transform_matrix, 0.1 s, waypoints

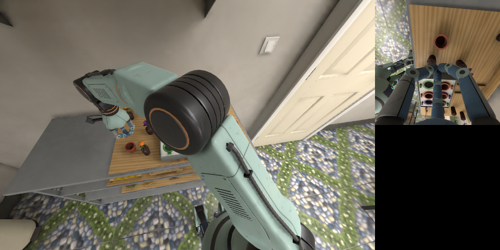R 410 423 189, 0 1 -100, 90 -44 -1, 2, tips 0 -8 147, 9 5 147, -7 4 147. Base. Camera 48 198 668, 60 -10 -79, -16 -99 0
matrix: 0.442 0.897 -0.004 0.410 0.897 -0.442 0.006 0.423 0.004 -0.006 -1.000 0.189; gripper: 0.002; thumb: 0.000 -0.008 0.147; index: 0.009 0.005 0.147; middle: -0.007 0.004 0.147
base: 0.000 0.000 0.000

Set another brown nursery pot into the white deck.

matrix: 0.431 0.902 -0.005 0.410 0.902 -0.431 0.006 0.424 0.003 -0.007 -1.000 0.188; gripper: 0.004; thumb: 0.000 -0.015 0.147; index: 0.014 0.008 0.147; middle: -0.013 0.007 0.147
